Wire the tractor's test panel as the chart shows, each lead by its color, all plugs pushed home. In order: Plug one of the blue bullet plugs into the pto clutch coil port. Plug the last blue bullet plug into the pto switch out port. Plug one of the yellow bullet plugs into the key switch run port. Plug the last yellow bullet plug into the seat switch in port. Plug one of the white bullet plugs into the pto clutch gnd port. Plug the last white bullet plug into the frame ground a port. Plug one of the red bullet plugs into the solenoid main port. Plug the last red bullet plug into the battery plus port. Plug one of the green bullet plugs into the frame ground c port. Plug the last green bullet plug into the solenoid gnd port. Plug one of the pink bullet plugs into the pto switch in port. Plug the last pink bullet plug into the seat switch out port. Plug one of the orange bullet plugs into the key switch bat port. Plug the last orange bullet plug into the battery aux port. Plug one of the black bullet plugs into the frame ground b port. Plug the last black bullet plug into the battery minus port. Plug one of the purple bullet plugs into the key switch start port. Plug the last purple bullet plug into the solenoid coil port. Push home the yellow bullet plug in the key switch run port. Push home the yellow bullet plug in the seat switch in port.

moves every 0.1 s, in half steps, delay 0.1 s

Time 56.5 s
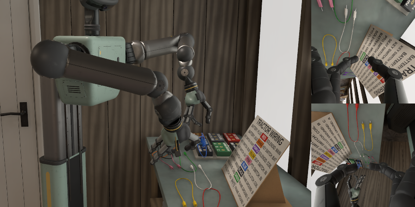C511 R515590518528576558404527510022t500479629i523603629m500519631r477602629e425511468 L552590611532593482593472523020t500520645i523399631m500482646r477404635e541502695

B498512444
B498510452
B498508462
B499506473
B500504483
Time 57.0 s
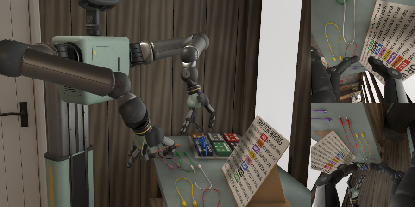C511 R501590510536576553407527524022t500479629i523603629m500519631r477602629e402511474 L552589596529593477596472509020t500520645i523399631m500482646r477404635e554502679

B500501493
hold
hold
R501498504
R519504516495498503500
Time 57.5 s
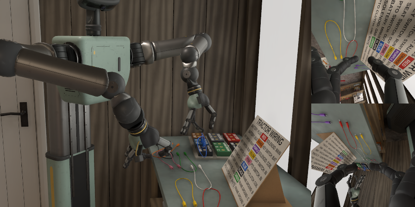C511 R501590510536576553407527524022t500479629i523603629m500519631r477602629e401511475 L551590595529593477596472509020t500520645i523399631m500482646r477404635e555502678

R541512530489496508500
R564520546479494512500
R576524557474492516500
R578524560469492519500
R576526557466490521500e662468561
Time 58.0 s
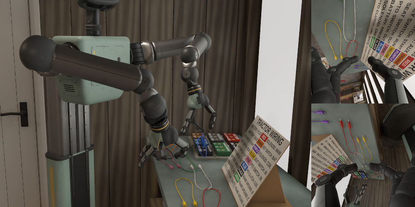C511 R519597523521591537402517513022t500479629i523603629m500519631r477602629e430507479 L552590595529593477596472509020t500520645i523399631m500482646r477404635e555502677

R572532555466488524500e664470581
R564542550466488524500
R552560544467490523500
R540578533469490522500
R523592518470490521500
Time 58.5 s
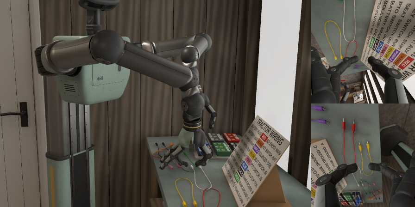C511 R533611533498599512400498501022t500479629i523603629m500519631r477602629e470506505 L552590596529593477596472509020t500520645i523399631m500482646r477404635e555502677

R507594507475490517500
R497578502485494510500
R494554499493498505500
R495528496
hold
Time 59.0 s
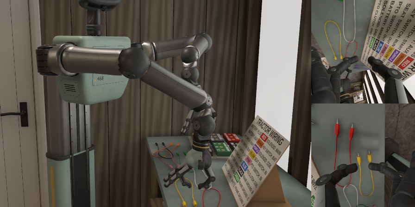C511 R535629534488599500401488497022t500479629i523603629m500519631r477602629e481518519 L552590596529593477596472509020t500520645i523399631m500482646r477404635e555502677

hold
hold
R500510507
R502526513
R502542520498500501500e516550530
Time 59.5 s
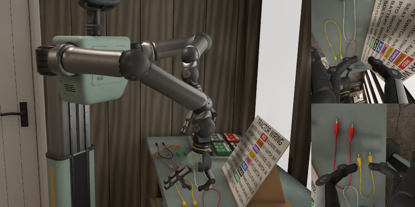C511 R535633535488599500401488497022t500479629i523603629m500519631r477602629e481520521 L552590596529593477596472509020t500520645i523399631m500482646r477404635e555502678

R504552524500500503500e517560542
R503558522e515564543
R503558515e510564539
R499546508e503552529
R497528502e501534519
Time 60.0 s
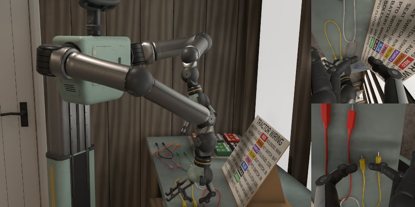C511 R537647540486599500401486497022t500479629i523603629m500519631r477602629e484535530 L552590596529593477596472509020t500520645i523399631m500482646r477404635e555502677

R496512498e502520510
hold
R493504497498500501500
Rt500499501
hold
